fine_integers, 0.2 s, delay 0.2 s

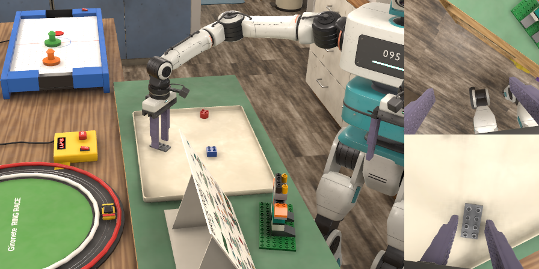R 422 -603 30, 0 0 -100, 99 13 0, 46. L 414 151 253, 0 0 -100, 0 -100 0, 128. Base. Camera 1664 483 1042, -69 -51 -51, -60 80 2
42192,-60273,3026,20691,23589,-43,4635,41388,15116,25277,-31415,-21,-8,12800,0,0,0

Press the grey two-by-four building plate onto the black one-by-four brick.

42175,-60295,1923,20691,23573,-40,4635,41383,15129,25278,-31416,-24,-7,12800,0,-4,-3
